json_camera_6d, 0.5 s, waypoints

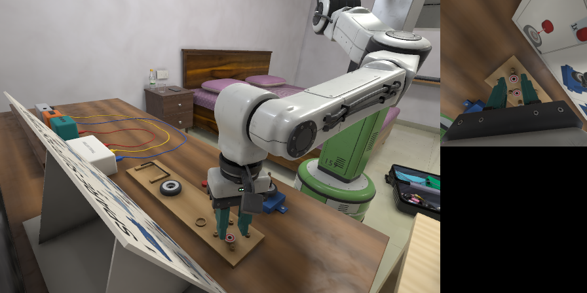R 23 152 419, -7 90 44, -96 6 -28, 32. Camera 370, 7 -90 -44
{"arm": {"position": [0.023, 0.152, 0.419], "rotation": [0.276, 0.441, -0.854, -0.959, 0.061, -0.278], "gripper": 0.032}}

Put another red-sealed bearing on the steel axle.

{"arm": {"position": [0.021, 0.175, 0.431], "rotation": [0.251, 0.436, -0.864, -0.965, 0.043, -0.259], "gripper": 0.032}}
